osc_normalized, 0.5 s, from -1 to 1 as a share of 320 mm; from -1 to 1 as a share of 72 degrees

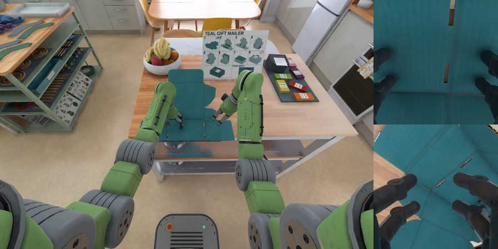R 567 -169 123, 14 20 -97, -71 70 5, 39, tips 18 -28 147, 18 27 146, -18 28 146, -18 -28 146. L 600 90 17, 1 0 -100, -1 100 0, 99, tips 18 57 147, 18 -57 146, -18 -58 147, -18 58 146. Base. Head 0 55. Camera 100 -1 729, 58 0 -82, 0 -100 0

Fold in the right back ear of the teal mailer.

[0.147, -0.032, -0.046, 0.049, 0.037, -0.069, 0.46, 0.000, 0.006, 0.000, 0.000, -0.005, 0.000, 0.000, -0.004, 0.000, 0.000, 0.007, 0.000, 0.000, 0.000, 0.000, 0.000, 0.000, 0.000, -0.57, 0.000, -0.002, -0.003, 0.000, -0.004, 0.001, 0.000, 0.000, 0.000, 0.000, -0.004, 0.001, 0.000, 0.000, 0.000, 0.000, 0.000]
